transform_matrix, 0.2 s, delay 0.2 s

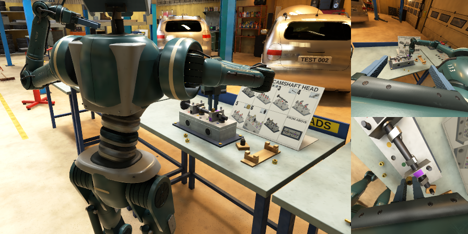R 495 -168 153, 0 0 -100, 68 -74 0, 16. L 239 270 531, 55 -77 -31, -81 -58 0, 110. Base. Camera -661 -530 554, 84 41 -35, 43 -90 -1
right matrix: 0.738 0.675 -0.002 0.495 0.675 -0.738 0.001 -0.168 -0.001 -0.002 -1.000 0.153; gripper: 0.016
left matrix: 0.181 -0.814 0.551 0.239 -0.255 -0.580 -0.774 0.270 0.950 0.000 -0.313 0.531; gripper: 0.110
base: 0.000 0.000 0.000

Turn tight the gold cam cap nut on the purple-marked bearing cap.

right matrix: 0.987 -0.158 -0.001 0.494 -0.158 -0.987 0.002 -0.168 -0.001 -0.002 -1.000 0.153; gripper: 0.009
left matrix: 0.181 -0.815 0.551 0.239 -0.255 -0.580 -0.774 0.270 0.950 0.000 -0.312 0.531
